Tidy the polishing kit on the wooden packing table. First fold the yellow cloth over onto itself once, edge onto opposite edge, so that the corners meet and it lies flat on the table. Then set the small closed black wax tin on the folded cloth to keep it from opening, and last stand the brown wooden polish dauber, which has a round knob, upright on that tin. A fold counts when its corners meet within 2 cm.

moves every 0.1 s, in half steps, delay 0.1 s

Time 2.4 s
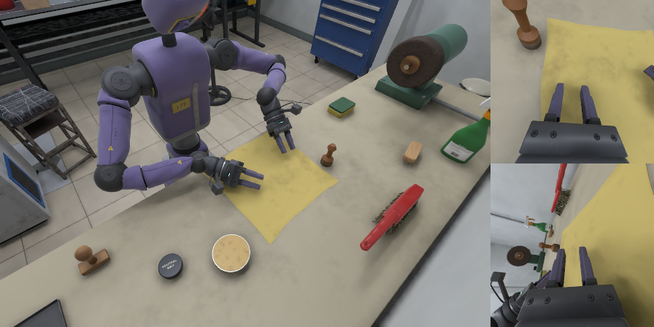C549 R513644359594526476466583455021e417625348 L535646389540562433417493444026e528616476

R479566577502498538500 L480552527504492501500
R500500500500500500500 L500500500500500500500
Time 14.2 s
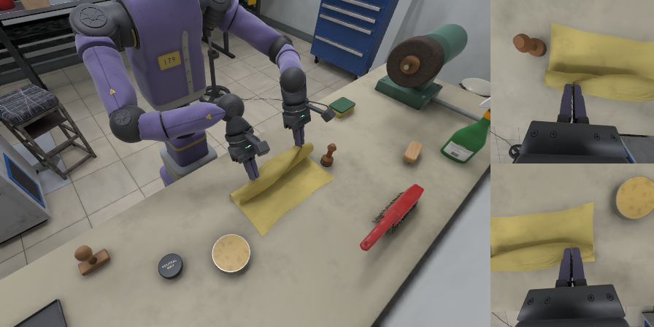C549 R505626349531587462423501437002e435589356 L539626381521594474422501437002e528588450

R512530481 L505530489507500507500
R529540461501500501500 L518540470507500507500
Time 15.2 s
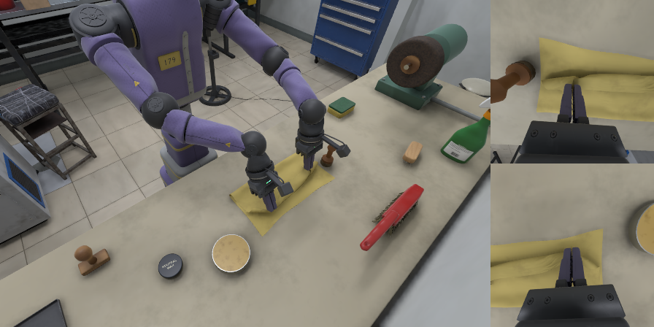C549 R519641333529589464423500437002e451586365 L549642368512598485422500437002e522588428

hold
hold
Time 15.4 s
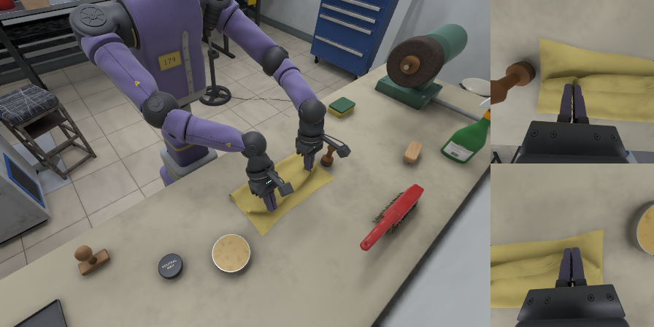C549 R519641333530589464423500437002e452586366 L549642369513598485422500437002e522588428

L496498502
R496496502497500497500 L497498500500500500518
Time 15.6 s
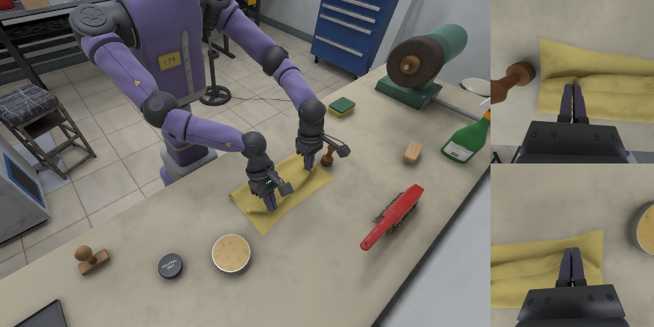C549 R519641333530589464422500437002e452586366 L549642368513598485422500437002e522588428

R497496497494500495500 L499496499
R501496493491500492500 L500494494500500500522
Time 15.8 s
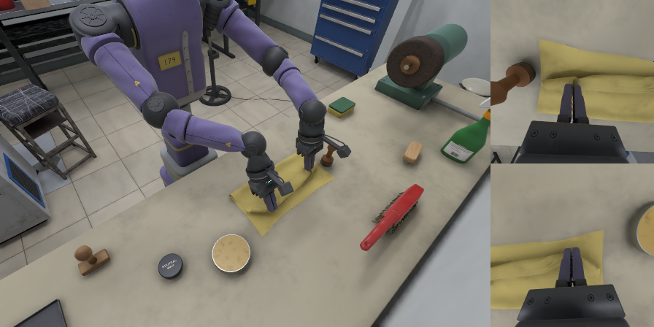C549 R519641332531587462422500437002e451586365 L549642368513598485422500437005e521587427

R504496487490500490500 L501488493
R505496486490500490500 L503484494
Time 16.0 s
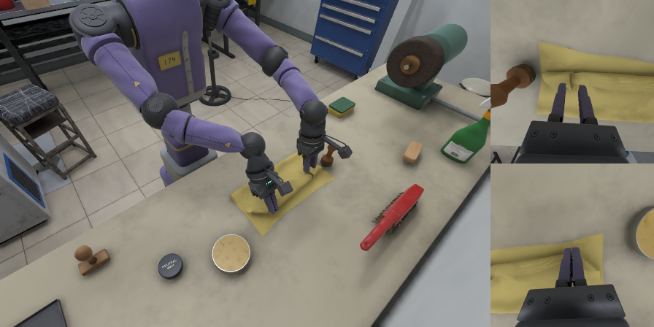C549 R520641331534585459422501437002e451587366 L550641367513598485422500437024e521586426

R501496490491500495500 L501484496
R498496496494500497519 L499484499
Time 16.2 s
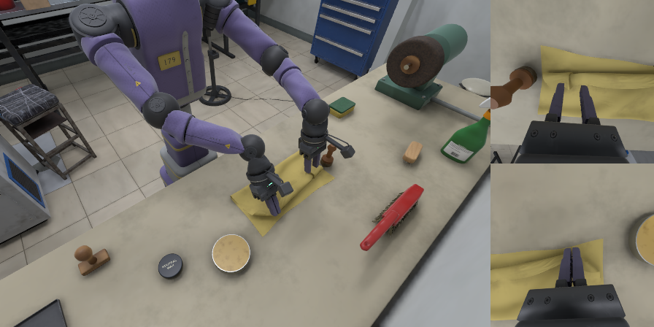C549 R521641329536582456423500437002e452587366 L550640366513598485422500437024e521585425

L496486502
R494490500500500497517 L496488504
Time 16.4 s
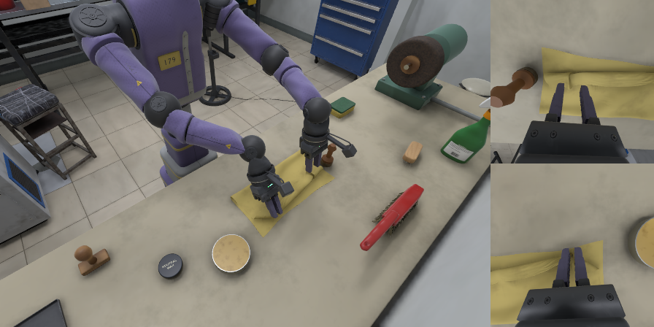C549 R522641329536582456423500437020e452586367 L551638366513598485422500437024e521585425

R496478499
R496476499499500499500 L494494503
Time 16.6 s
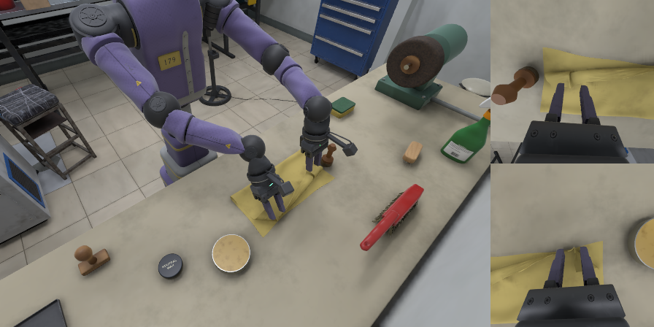C549 R522639328537582456423501437024e451586366 L551638366513598485422500437024e522585425

hold
hold
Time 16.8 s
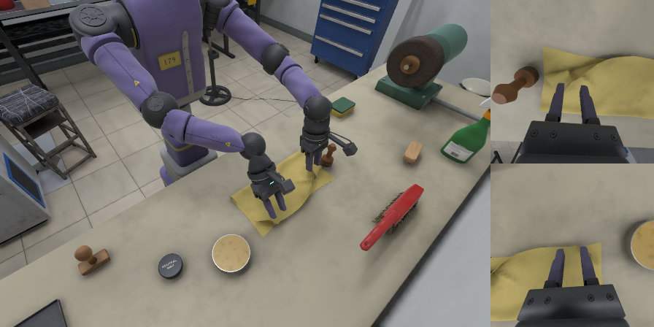C549 R522638328537581455422501437024e451586365 L551637366513598485422500437024e522585425

hold
hold
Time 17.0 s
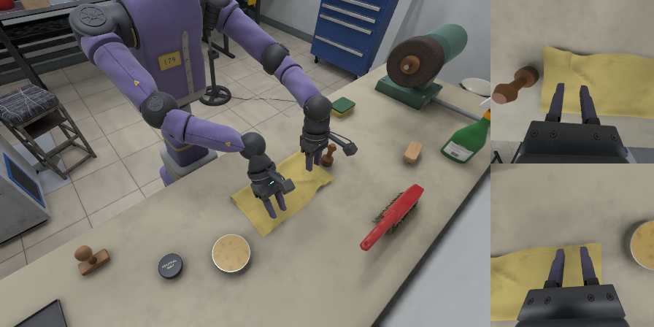C549 R522638328537581455422501437024e451586365 L551637366513598485422500437024e522585425

hold
R479484499499500499500 L499476510491496492503
